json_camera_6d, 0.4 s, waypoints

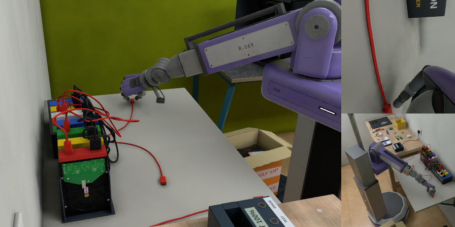R -143 -58 1470, -5 30 95, -99 7 -8, 4, tips 15 31 122, 16 64 122, 6 36 87, -9 31 78, -18 32 70. Base. Camera 604, 2 -90 -43
{"arm": {"position": [-0.143, -0.058, 1.470], "rotation": [0.092, 0.950, -0.299, -0.994, 0.071, -0.080], "gripper": 0.004, "thumb": [0.015, 0.031, 0.122], "index": [0.016, 0.064, 0.122], "middle": [0.006, 0.036, 0.087], "ring": [-0.009, 0.031, 0.078], "little": [-0.018, 0.032, 0.070]}, "base": [0.000, 0.000, 0.000]}

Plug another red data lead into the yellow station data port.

{"arm": {"position": [-0.144, -0.049, 1.474], "rotation": [0.092, 0.949, -0.301, -0.994, 0.072, -0.079], "gripper": 0.004, "thumb": [0.015, 0.031, 0.122], "index": [0.015, 0.065, 0.123], "middle": [0.006, 0.036, 0.087], "ring": [-0.009, 0.031, 0.077], "little": [-0.018, 0.033, 0.071]}, "base": [0.000, 0.000, 0.000]}
